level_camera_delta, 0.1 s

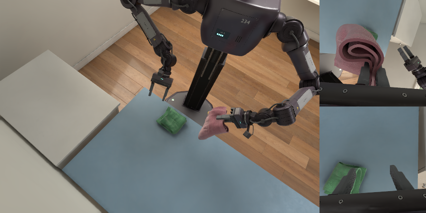R 73 970 607, -24 74 -63, -94 0 35, 70. L 385 902 449, -70 67 26, -63 -74 24, 10. Base. Camera 1940, 8 87 49, 100 -9 0

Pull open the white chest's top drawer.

R500500499 L500500499499501500495 B493467491
